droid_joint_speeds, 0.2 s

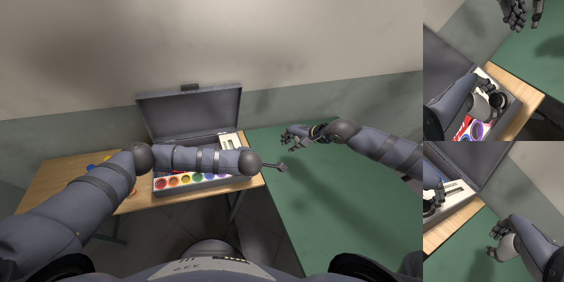R joints 55 73 -72 110 61 -43 23, 512 -319 148, 0 0 -100, 93 36 0, 20, tips 15 29 124, 21 65 125, 4 64 125, -13 65 121, -28 66 109. L joints 59 0 -93 93 22 -87 87, 448 -137 93, 0 0 -100, -99 15 0, 27, tips 15 -25 124, 23 -68 125, 6 -66 125, -10 -43 56, -22 -42 51. Torso joints 810. Base. Head 0 52. Camera 125 0 675, 62 0 -79, 0 -100 0

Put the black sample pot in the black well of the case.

[0.00, 0.00, 0.00, 0.00, 0.00, 0.00, 0.00, 0.79, 0.000, 0.000, 0.000, 0.000, 0.000, 0.000, 0.000, 0.000, 0.000, 0.000, 0.000, 0.000, 0.000, 0.000, 0.000, 0.00, 0.00, 0.00, 0.00, 0.00, 0.00, 0.00, 0.73, -0.005, 0.051, 0.010, 0.005, -0.030, 0.005, -0.003, -0.024, 0.010, 0.000, 0.000, 0.000, 0.000, 0.000, 0.000, 0.000, 0.000, 0.000, 0.00, 0.00, 0.00]
